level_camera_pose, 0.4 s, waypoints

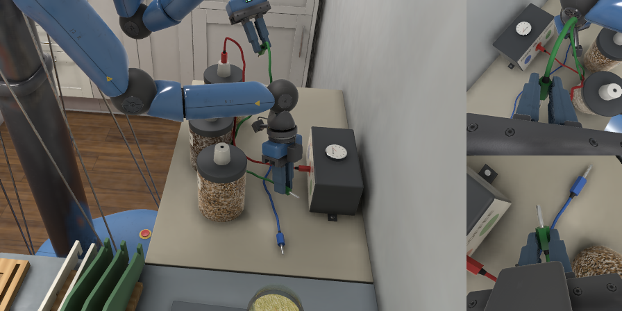R 143 801 776, 9 95 -31, -69 -17 -71, 17. L 86 567 1028, 37 74 -55, -90 16 -40, 17. Base. Camera 1728, 2 67 74, 100 -3 0
R536700444509595469431483429017 L521642507537574445410516460017 B500500500

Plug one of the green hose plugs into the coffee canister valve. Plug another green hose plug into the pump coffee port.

R536704450515594471455480413000 L508637490544555429412511454000
